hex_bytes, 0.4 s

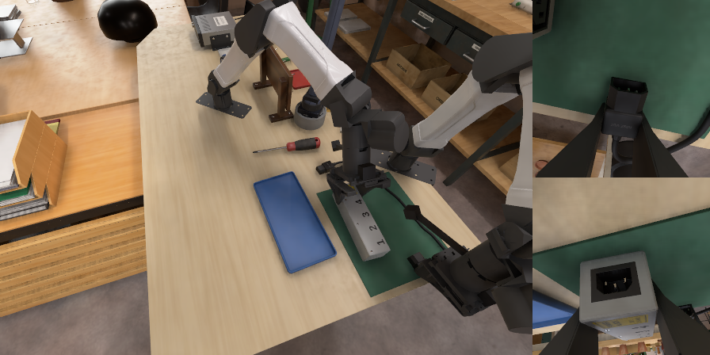R 200 529 304, 14 82 -55, 97 0 25, 50. L 337 540 136, 3 100 -7, 93 0 37, 29. Camera 553, -1 82 57, 100 1 0

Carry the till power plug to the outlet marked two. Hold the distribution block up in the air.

7CB7808108747E084B78782478F79681782879ABEB
